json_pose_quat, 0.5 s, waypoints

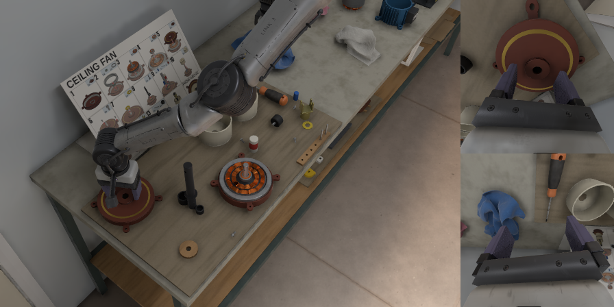R 60 -55 184, 0 0 -100, 67 74 0, 94. L 584 274 66, 0 1 -100, 90 -43 -1, 66. Base. Camera 525 1046 1105, -18 -60 -78, -96 29 0
{"right": {"position": [0.060, -0.055, 0.184], "rotation": [0.000, -0.358, -0.934, 0.001], "gripper": 0.094}, "left": {"position": [0.584, 0.274, 0.066], "rotation": [0.004, -0.847, -0.532, 0.000], "gripper": 0.066}, "base": [0.000, 0.000, 0.000]}

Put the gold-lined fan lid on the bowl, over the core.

{"right": {"position": [0.060, -0.056, 0.185]}, "left": {"position": [0.584, 0.274, 0.046], "rotation": [0.001, -0.844, -0.536, 0.003], "gripper": 0.060}}
